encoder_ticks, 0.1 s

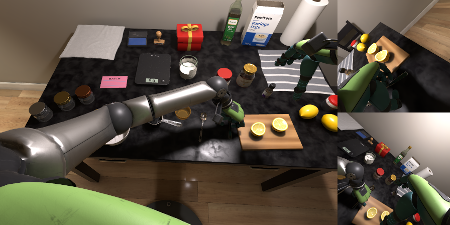R joints 63 42 -49 116 57 -89 35, 531 -140 337, 0 0 -100, 92 39 0, 96, tips 15 -12 123, 21 106 124, 4 106 125, -13 107 122, -28 104 102. L joints 43 9 -59 70 58 -63 -35, 527 -64 26, -2 8 -100, -19 98 8, 16, tips 17 -25 106, 17 -69 107, 6 -43 74, -10 -40 66, -21 -39 60. Camera 114 26 687, 49 20 -85, 37 -93 0
2764,2530,1494,3370,2700,1041,2451,96,15,-12,123,21,106,124,4,106,125,-13,107,122,-28,104,102,2540,2149,1379,2847,2713,1331,1648,16,17,-25,106,17,-69,107,6,-43,74,-10,-40,66,-21,-39,60

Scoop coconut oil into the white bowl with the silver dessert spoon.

2764,2530,1494,3370,2700,1041,2451,96,15,-12,123,21,106,124,4,106,125,-13,107,122,-28,104,102,2527,2145,1395,2821,2736,1368,1605,16,17,-25,106,17,-69,107,6,-44,74,-10,-41,66,-21,-39,60
